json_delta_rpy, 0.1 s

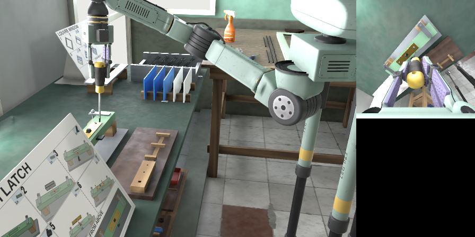R 799 -193 1071, 4 11 -99, -85 -52 -9, 32. Base. Camera 599 956 1419, -4 -91 -41, -100 4 1

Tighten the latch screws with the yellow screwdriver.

{"arm": {"position": {"x": 6.8, "y": 2.7, "z": -0.9}, "rotation": {"roll": -1.7, "pitch": 0.7, "yaw": 11.6}, "grip": 0.18}}
